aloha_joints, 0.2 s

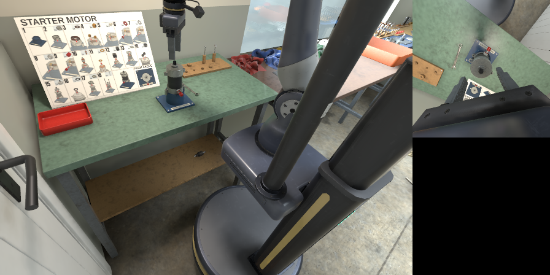R joints -29 23 79 0 78 158, 445 211 1060, 0 0 -100, -77 63 0, 69. Torso joints 481. Base. Camera -227 519 1353, 59 -43 -69, -51 -85 9
[-0.499, 0.406, 1.373, 0.003, 1.364, 2.754, 0.63, 0.481, 0.000, 0.000, 0.000]

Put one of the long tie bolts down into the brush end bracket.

[-0.460, 0.421, 1.359, 0.002, 1.362, 2.715, 0.27, 0.481, 0.000, 0.000, 0.000]
